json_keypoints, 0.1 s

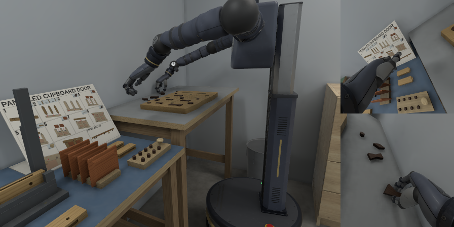R 648 -330 857, 5 4 -100, 81 58 7, 13, tips 15 32 124, 24 61 125, 7 60 125, -10 40 60, -21 40 55. L 467 385 973, 0 0 -100, -100 0 0, 0, tips 64 -96 80, 23 -81 105, 5 -84 111, -13 -78 106, -32 -69 91. Base. Camera 92 1173 1133, 30 -91 -27, -95 -30 -5
{"right": {"points": [641.5, -334.7, 976.3, 634.3, -339.6, 855.5, 661.1, -320.2, 857.7], "thumb": [15.3, 32.5, 124.3], "index": [23.6, 61.0, 125.4], "middle": [6.8, 60.4, 125.3], "ring": [-9.6, 39.9, 60.2], "little": [-21.2, 39.7, 54.7]}, "left": {"points": [466.6, 384.5, 1092.6, 456.7, 384.9, 972.6, 476.7, 384.8, 972.6], "thumb": [64.2, -96.0, 79.7], "index": [23.2, -80.6, 104.8], "middle": [4.5, -84.2, 110.8], "ring": [-13.4, -78.0, 105.9], "little": [-31.5, -68.6, 91.1]}, "base": [0.0, 0.0, 0.000]}

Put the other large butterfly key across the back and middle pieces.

{"right": {"points": [640.3, -334.4, 992.5, 638.4, -335.3, 872.1, 654.5, -323.5, 873.4], "thumb": [16.2, 44.8, 120.6], "index": [22.6, 54.3, 123.5], "middle": [6.3, 54.5, 122.7], "ring": [-9.6, 40.5, 57.6], "little": [-21.2, 40.6, 53.5]}, "left": {"points": [466.5, 384.7, 1092.5, 456.7, 385.0, 972.5, 476.7, 385.0, 972.5], "thumb": [63.6, -96.5, 79.2], "index": [23.3, -80.5, 104.8], "ring": [-13.4, -77.9, 105.9], "little": [-31.6, -69.2, 91.7]}, "base": [-0.1, 0.0, 0.000]}
